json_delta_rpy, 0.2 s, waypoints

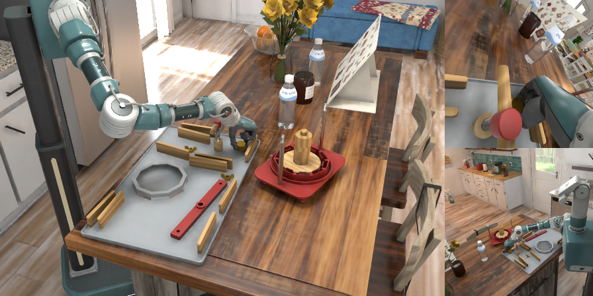R 542 -337 25, 0 0 -100, 92 38 0, 17, tips 15 23 124, 16 67 125, 6 44 72, -10 40 64, -21 39 58. Base. Camera 79 -1581 904, 25 79 -56, 95 -31 -2

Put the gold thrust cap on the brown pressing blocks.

{"arm": {"position": {"x": 1.7, "y": -1.7, "z": 25.7}, "rotation": {"roll": 0.0, "pitch": 0.0, "yaw": -0.8}, "grip": 0.03, "thumb": {"thumb_x": 0.9, "thumb_y": 13.4, "thumb_z": -2.8}, "index": {"index_x": 1.1, "index_y": -13.1, "index_z": -3.0}, "middle": {"middle_x": 0.0, "middle_y": 0.0, "middle_z": -2.9}, "ring": {"ring_x": 0.0, "ring_y": 0.0, "ring_z": -2.9}, "little": {"little_x": 1.2, "little_y": 0.5, "little_z": -2.4}}, "base": {"forward": -0.2, "left": 0.2, "turn_left": 0.0}}
